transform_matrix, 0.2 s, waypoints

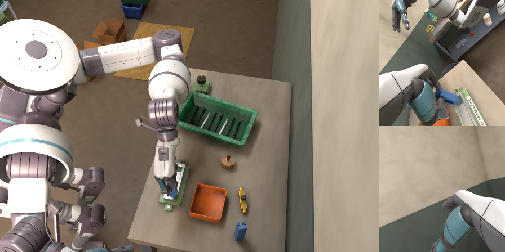R 404 -606 328, 85 5 -53, 27 -90 35, 119, tips 21 -14 152, 30 130 154, 6 130 155. L 523 -263 117, 26 -3 -97, 26 96 3, 6, tips 24 -41 134, 27 -79 136, 9 -56 79. Base. Camera 488 -842 1122, 10 62 -78, 99 -15 0
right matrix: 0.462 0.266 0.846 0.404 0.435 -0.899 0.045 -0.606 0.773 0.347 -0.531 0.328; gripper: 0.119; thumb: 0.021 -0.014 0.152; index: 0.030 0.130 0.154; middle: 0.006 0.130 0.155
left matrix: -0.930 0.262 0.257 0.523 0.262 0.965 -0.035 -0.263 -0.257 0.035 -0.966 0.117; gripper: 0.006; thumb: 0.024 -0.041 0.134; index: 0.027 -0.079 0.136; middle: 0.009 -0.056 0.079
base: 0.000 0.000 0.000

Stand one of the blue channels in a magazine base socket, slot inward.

left matrix: -0.925 0.313 0.216 0.519 0.316 0.949 -0.024 -0.261 -0.213 0.046 -0.976 0.110; gripper: 0.000; thumb: 0.027 -0.063 0.122; index: 0.030 -0.058 0.124
